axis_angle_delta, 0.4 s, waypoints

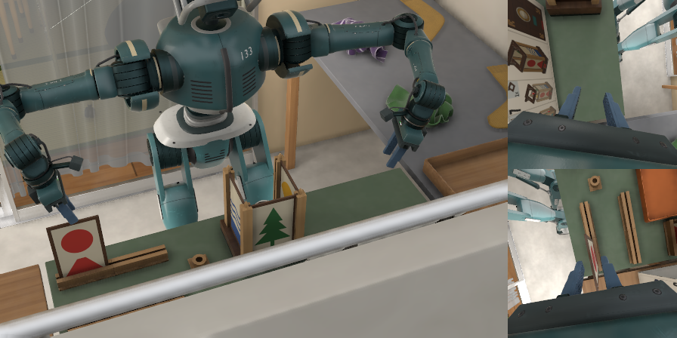R 334 -454 228, 3 31 -95, 100 0 3, 32. L 384 361 188, -12 -32 -94, -94 34 0, 42. Base. Camera 1559 -474 1378, -70 27 -66, 36 93 0

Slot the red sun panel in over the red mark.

right position: -0.3 0.0 -4.6; rotation: -0.53 -0.69 -0.50 0.6
left position: 0.0 0.0 0.0
base: 0.0 0.0 0.0
